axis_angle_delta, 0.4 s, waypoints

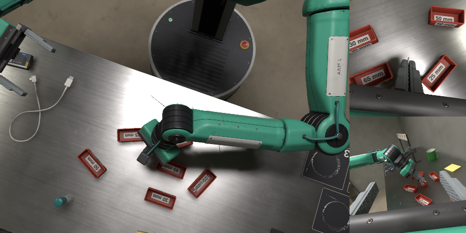R 541 -309 286, 25 97 -7, 95 -26 -16, 110. L 636 -19 86, 44 -28 -86, -54 -84 0, 1. Camera 640 61 968, -15 -5 -99, -34 94 1

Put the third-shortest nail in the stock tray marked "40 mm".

right position: 0.0 0.0 0.0; rotation: -0.42 -0.90 0.09 0.1
left position: -8.6 9.5 -1.2; rotation: 0.02 0.06 -1.00 21.6; gripper: 0.0
